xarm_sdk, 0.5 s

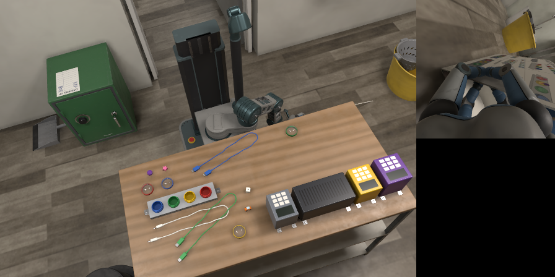R -71 616 121, -30 87 -39, 88 41 24, 4, tips 0 -10 156, 9 0 157, 0 13 156, -11 0 155. Base. Camera 1169 -155 2186, -53 4 -84, 26 96 -12
arm.set_servo_cartesian([-71.4, 616.5, 121.3, 147.8, -62.8, 144.1])
arm.set_gripper_position(21)
arm.move_thumb(0.0, -10.4, 155.8)
arm.move_index(8.9, 0.0, 156.7)
arm.move_middle(0.0, 12.6, 156.0)
arm.move_ring(-11.2, 0.0, 155.3)
base.move(0.0, 0.0, 0.0)

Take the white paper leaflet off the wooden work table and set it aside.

arm.set_servo_cartesian([-71.3, 616.8, 117.0, 145.7, -63.2, 145.9])
arm.set_gripper_position(0)
arm.move_thumb(3.0, 13.6, 139.7)
arm.move_index(-36.1, -4.0, 111.7)
arm.move_middle(9.0, -23.4, 126.0)
arm.move_ring(10.8, -5.0, 142.3)
